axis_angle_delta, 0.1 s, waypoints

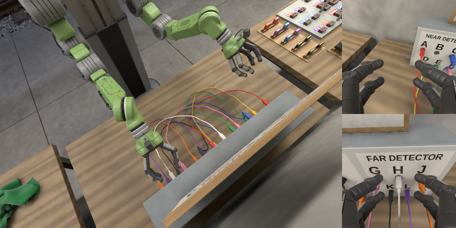R 784 -171 140, 86 -1 -50, -1 -100 0, 55, tips 18 -35 147, 18 35 146, -18 36 146, -18 -36 147. L 671 344 180, 83 25 -50, 30 -96 0, 54, tips 18 35 146, 18 -35 146, -18 -35 147, -18 35 147. Base. Camera 875 -154 710, -40 19 -90, 59 80 -10

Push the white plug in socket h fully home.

right position: -5.3 0.0 1.5; rotation: 0.31 0.89 -0.34 0.6; gripper: 5.5; thumb: 0.0 0.0 0.0; index: 0.0 0.0 0.0; middle: 0.0 0.0 0.0; ring: 0.0 0.0 0.0
left position: -0.1 0.0 0.1; rotation: 0.29 -0.31 -0.90 0.5; gripper: 5.4; thumb: 0.0 0.0 0.0; index: 0.0 0.0 0.0; middle: 0.0 -0.1 0.0; ring: 0.0 0.1 0.0
base: 0.0 0.0 0.0
